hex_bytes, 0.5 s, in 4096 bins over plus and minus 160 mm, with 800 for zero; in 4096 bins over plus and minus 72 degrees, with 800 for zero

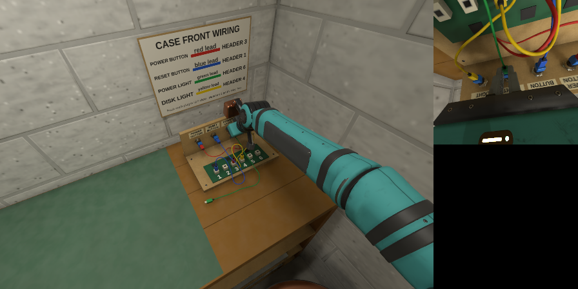R 46 562 621, -26 82 51, -89 0 -46, 11. Camera 658, -4 71 71, 100 5 0

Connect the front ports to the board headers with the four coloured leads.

81380B7F7800800800BF4
